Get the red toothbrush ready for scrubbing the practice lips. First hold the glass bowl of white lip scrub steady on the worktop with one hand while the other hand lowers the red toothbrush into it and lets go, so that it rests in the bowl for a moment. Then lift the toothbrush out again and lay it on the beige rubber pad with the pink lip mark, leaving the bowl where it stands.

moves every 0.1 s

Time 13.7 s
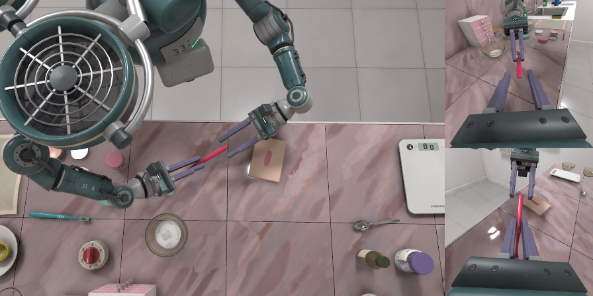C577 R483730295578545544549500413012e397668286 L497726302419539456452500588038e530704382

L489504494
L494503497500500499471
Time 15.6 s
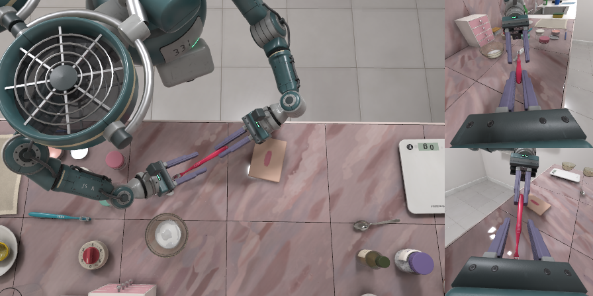C577 R482730295578545544549500413038e396668286 L494728301419539456452500588013e528705381

R489493494e487502505
R482489489e479504509
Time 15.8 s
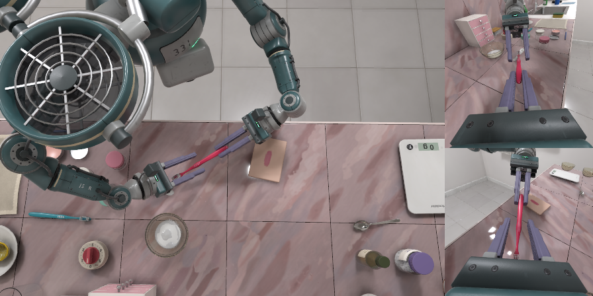C577 R481729294578545544549500413038e394668287 L494728301419539456452500588013e528705381

R478488485500504500500e475506514
R479490483501509501500e472507518
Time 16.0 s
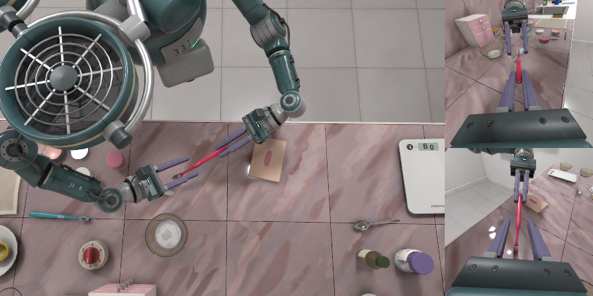C577 R476726290579545542547499412038e389669290 L494728300419539456452500588013e528705381

R483495483501515501500
R488499482501520502500
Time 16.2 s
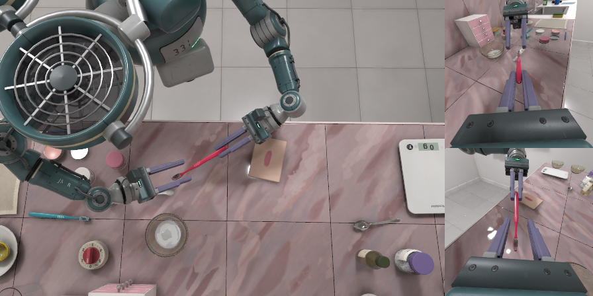C577 R472725287582546535539501408038e383671294 L494728300419539456452500588013e528705381

R491501482501523502500e475507522
R492502481501525502500e479502521 Le499498500
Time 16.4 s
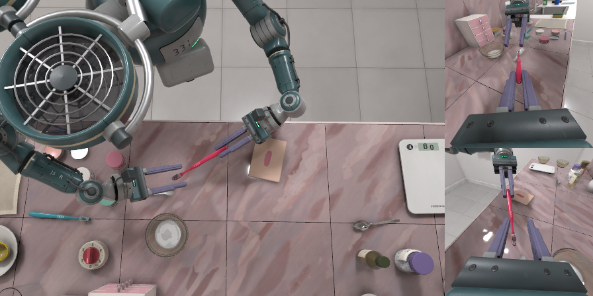C577 R471725283586547522524502403038e378673299 L494728301419539456452500588013e528705381

R490503480501526502500
R490503481501525502500
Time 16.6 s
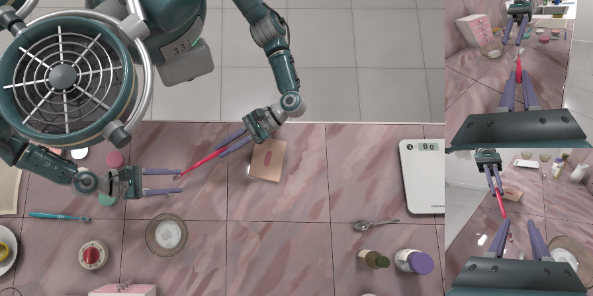C577 R469726279588548506506503400038e374673303 L494728300419539456452500588013e528704381

R491501482501523501500
R492502484502521501500
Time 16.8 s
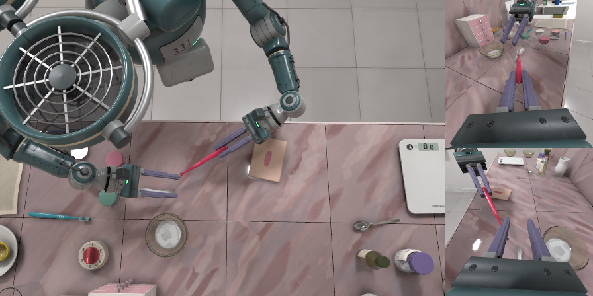C577 R467726276587549492489503401038e372673306 L494728301419539456452500588013e528704381

R492502485502519501500
R492501487501517501500
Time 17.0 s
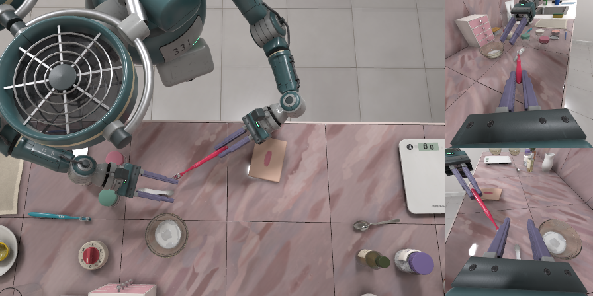C577 R465727273585550481476504403038e371670306 L494728301419539456452500588013e528704381

R494500489501515500500
R495501491501514500500
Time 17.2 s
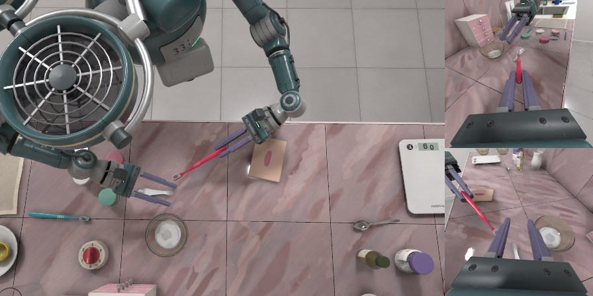C577 R464726270582550472466505406038e372666305 L494728300419539456452500588013e528704381

R494502491501514501500
R491503487502517501500
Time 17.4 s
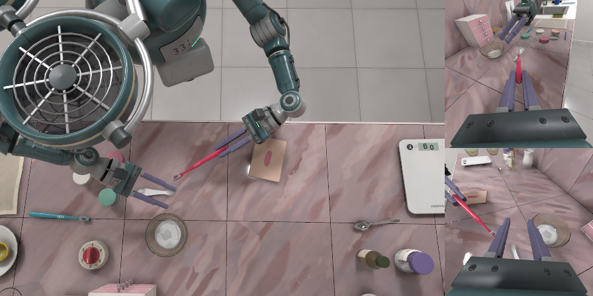C577 R463727268579550465457505410038e373664304 L494728301419539456452500588013e528704381

R489503484502522501500
R487503482502525500500
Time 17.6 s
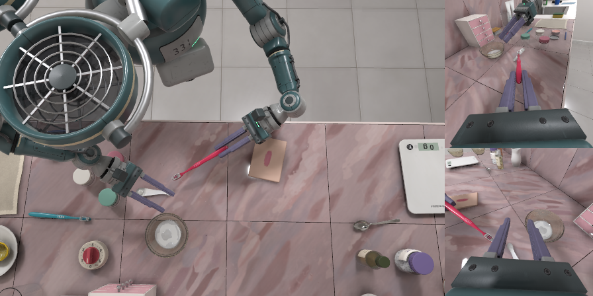C577 R461727265573551455444507417038e374663303 L494728301419539456452500588013e528704381

R486503483502526501500
R486503483502525500500
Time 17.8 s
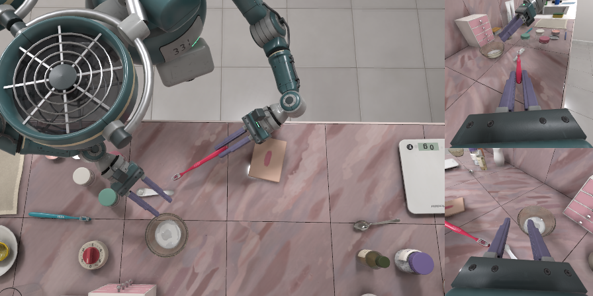C577 R458728262564552443431508428038e375664302 L494728301419539456452500588013e528704381

R486503483502525500500
R486502483502526500500
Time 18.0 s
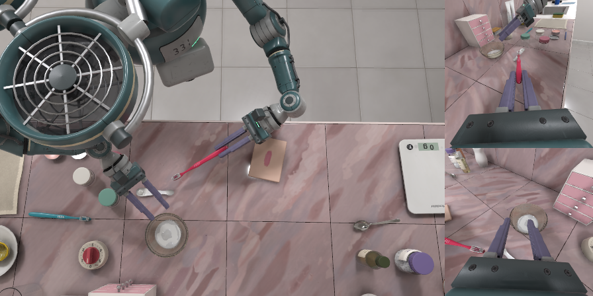C577 R455728258554553434419509441038e377666300 L494728301419539456452500588013e528704381

R485502483502526500500
R485502484502526500500 L498497497500499500500
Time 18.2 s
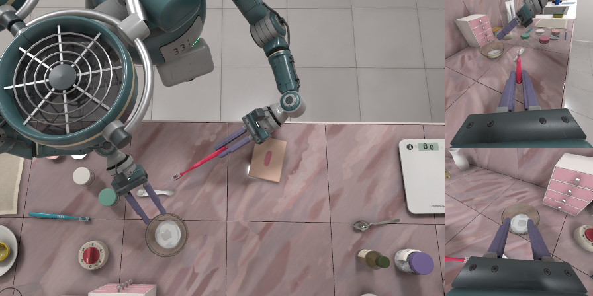C577 R453729255541554427410510457038e379670297 L494728300419539456452500588013e528704381

R485502484502526499500 L495494493500497499500
R485502485502525499500 L490486483502494497500
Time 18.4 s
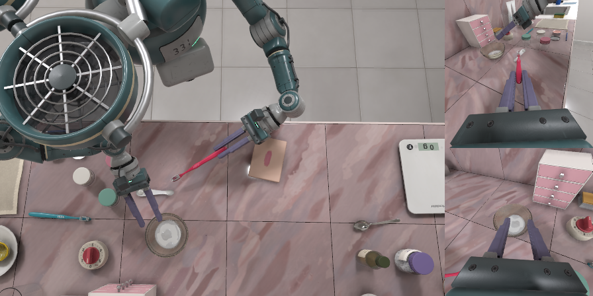C577 R450729252528555421404511474038e382674295 L493727299420540455450500587013e528704380

R486502486502524499500 L485479473503490495500
R488501489501520500500 L480473465504486494500
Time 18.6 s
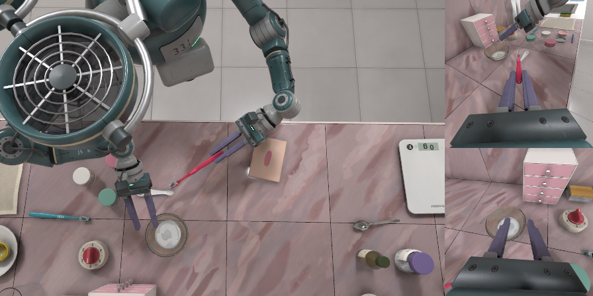C577 R447730249515556419401512490038e386678293 L490723294424543451445500584013e527703378

R491501492501515500500 L477472460505484493500
R495500495500508500500 L476477460506483493500
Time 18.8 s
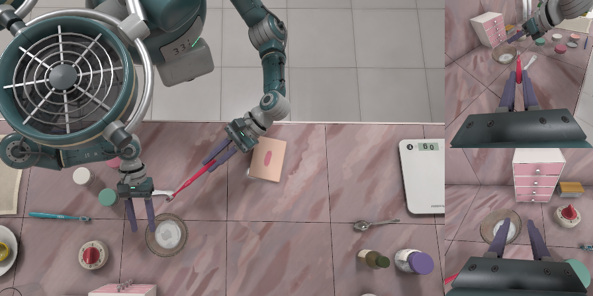C577 R445730247506557418401512501038e388680292 L486717286432549445437500577013e526699374

L476483461506482493500
R499500500500501500500 L478491465506482494500
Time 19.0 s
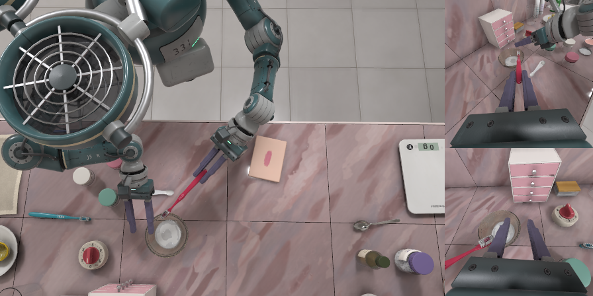C577 R445730247503557418401512504038e389681292 L481714278442555440428500569013e523695368

L480497469506484495500e479478475
L486500477505487496500e482482481
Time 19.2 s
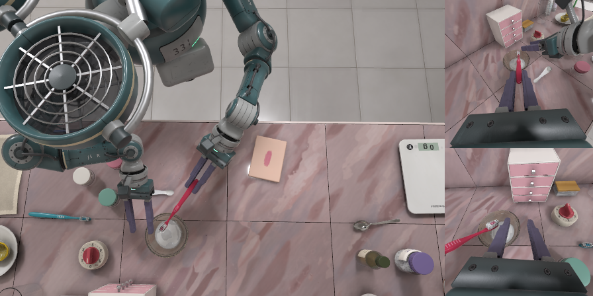C577 R444730247503557418401512505038e389681291 L477713272451559436421500561013e519691363

L492501486504491497500
L497501494
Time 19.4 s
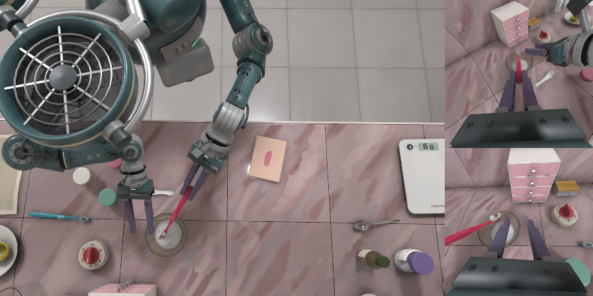C577 R444730247503557418401512505038e389681291 L475713269457562435417500555013e516688360

L499501498
hold
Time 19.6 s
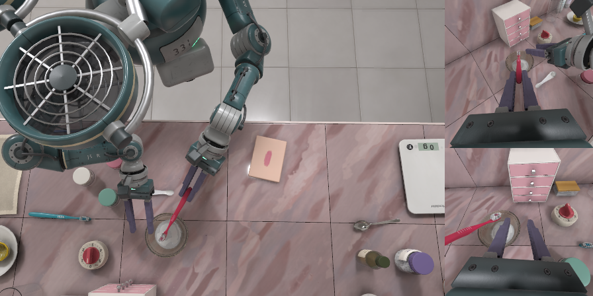C577 R444730247503557418401512505038e389681291 L474713268458563435416500554013e515687360

hold
hold
R500505498
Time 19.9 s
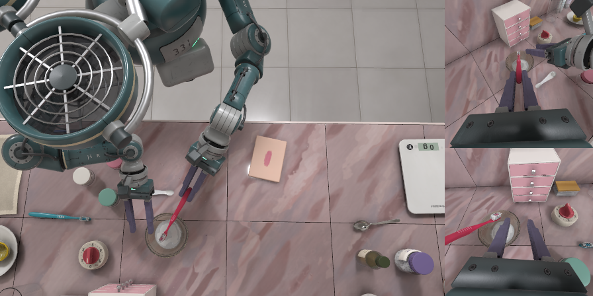C577 R444730247503557418401512505038e389681291 L474713268458563435416500554013e515687360

R500510496
R500518494
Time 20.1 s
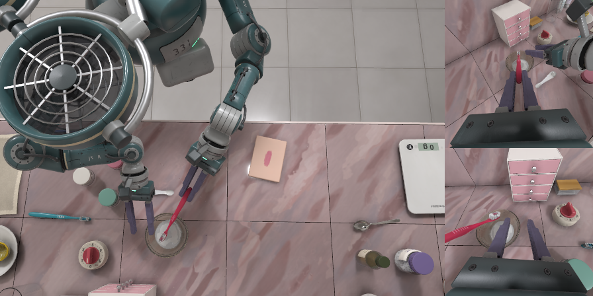C577 R444733246503557418401512505038e389682291 L474713268458563435416500554013e515687360

R499521493
R499521494
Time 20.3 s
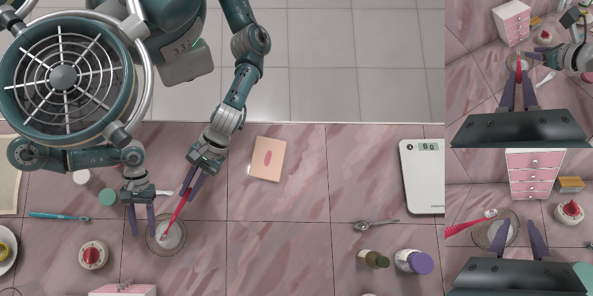C577 R444737244503557418401512505038e390684292 L474713268458563435416500554013e515687360

R500516496
R500510497
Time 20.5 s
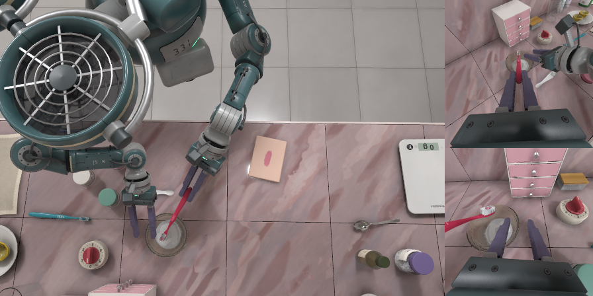C577 R444740244503557418401512505038e391685292 L474713268458563435416500554013e515687360

R500506498500500500462
R500503499
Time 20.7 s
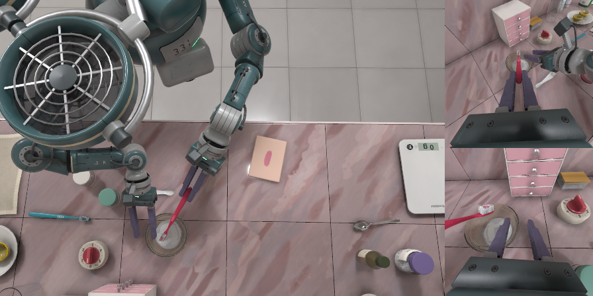C577 R444741243503557418401512505038e391686292 L474713268458563435416500554013e515687360

hold
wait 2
R500500500
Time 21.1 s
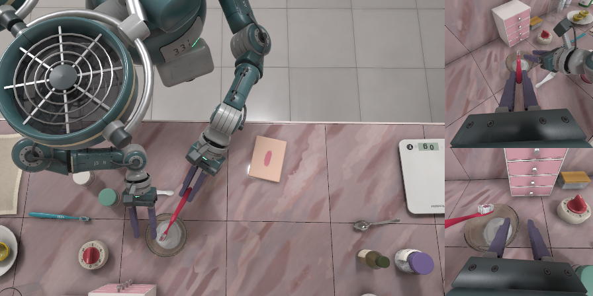C577 R444741243503557418401512505038e391686292 L474713268458563435416500554013e515687360

hold
hold
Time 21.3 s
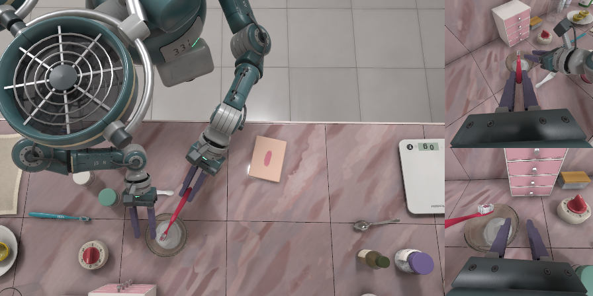C577 R444741243503557418401512505030e391686292 L474713268458563435416500554013e515687360

hold
hold
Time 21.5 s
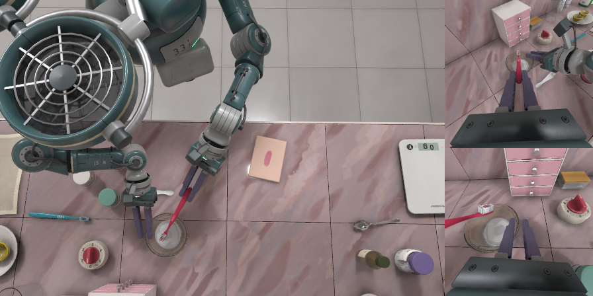C577 R444741243503557418401512505012e391686292 L474713268458563435416500554013e515687360

hold
hold
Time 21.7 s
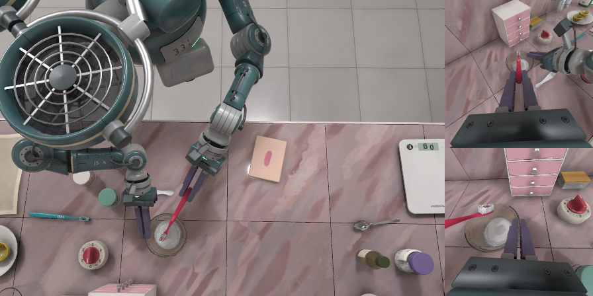C577 R444741243503557418401512505004e391686292 L474713268458563435416500554013e515687360

hold
L500506500501500499500
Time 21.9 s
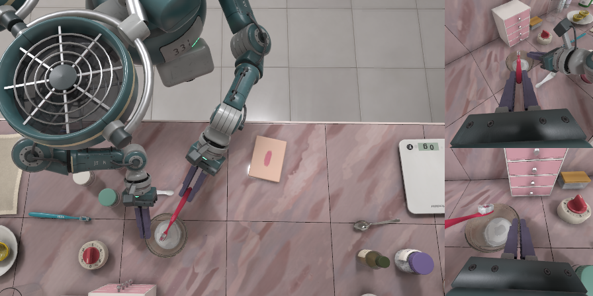C577 R444741243503557418401512505004e391686292 L474713268458563435416500554013e515687360

L499512500
L498521501502499499500
